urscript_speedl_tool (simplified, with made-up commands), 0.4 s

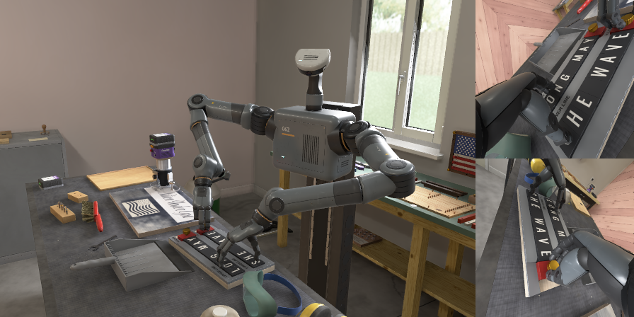R -111 622 1356, 0 100 1, -5 1 -100, 19, tips 16 29 123, 25 64 125, 6 64 125, -14 43 56. L 9 630 1125, -2 100 -1, 99 3 16, 96, tips 18 8 122, 29 -106 123, 6 -107 125, -18 -107 121. Base. Camera 674, 0 27 96, 100 -1 0

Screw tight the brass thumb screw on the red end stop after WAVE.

right: speedl(in_tool([0.000, 0.001, -0.002, -0.02, 0.00, 1.87]), a=5)
right: rq_move(246)
right: set_thumb([0.000, 0.000, 0.000])
right: set_index([0.000, -0.002, -0.002])
right: set_middle([0.000, 0.000, 0.000])
right: set_ring([0.000, 0.000, 0.000])
left: speedl(in_tool([0.000, 0.000, 0.000, 0.00, 0.00, 0.00]), a=5)
left: rq_move(0)
left: set_thumb([0.000, 0.000, 0.000])
left: set_index([0.000, 0.000, 0.000])
left: set_middle([0.000, 0.000, 0.000])
left: set_ring([0.000, 0.000, 0.000])
set_base([0.000, 0.000, 0.000])
